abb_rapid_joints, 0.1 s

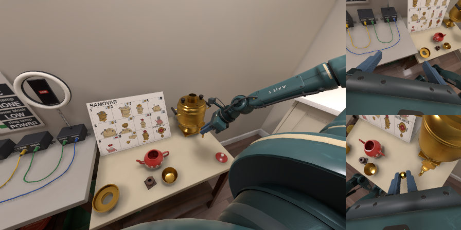R joints 5 122 -40 123 -37 17 -52, 368 -398 180, 47 31 -82, 53 -85 -2, 17. L joints -6 63 38 123 -83 86 -17, 389 353 316, 53 -48 -70, -67 -74 0, 110. Torso joints 326. Base. Camera 103 -47 570, 68 -44 -58, -55 -84 0
T_ROB_R: MoveAbsJ [5.1,121.9,-40.2,123.2,-36.5,17.3,-52.4], vmax, fine, tool0;
T_ROB_R: g_MoveTo 16.8;
T_ROB_L: MoveAbsJ [-5.8,63.0,38.5,123.4,-82.8,86.5,-17.2], vmax, fine, tool0;
T_ROB_L: g_MoveTo 110.0;
Set_torso [325.8];
Set_base [0.0,0.0,0.0];

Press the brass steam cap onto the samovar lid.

T_ROB_R: MoveAbsJ [3.1,123.1,-32.4,116.8,-32.8,24.3,-50.3], vmax, fine, tool0;
T_ROB_R: g_MoveTo 10.3;
T_ROB_L: MoveAbsJ [-5.8,63.0,38.5,123.4,-82.8,86.5,-17.3], vmax, fine, tool0;
